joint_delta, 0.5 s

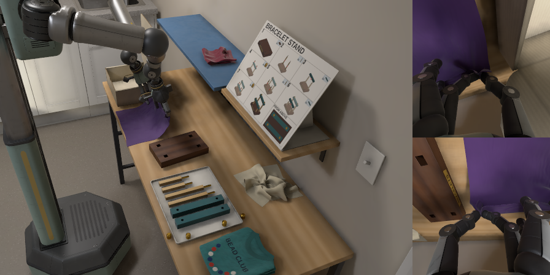R joints 79 21 -119 95 -53 -27 70, 511 -95 119, 25 0 -97, -3 100 -1, 0, tips 0 -10 144, 23 77 145, 0 8 146, -23 77 145. L joints 75 23 -120 101 -54 -48 52, 507 129 116, 45 9 -89, 32 91 26, 0, tips 0 7 146, 23 -78 145, 0 -10 148, -23 -80 145. Torso joints 939. Base. Camera 81 -1495 1113, 33 72 -61, 92 -39 3

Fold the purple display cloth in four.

R552520533563427527552499t500514493i500500500m500478488r500500500 L554525541565406553578500t500487493i500499500m500520491r500500500 T499 B500500500
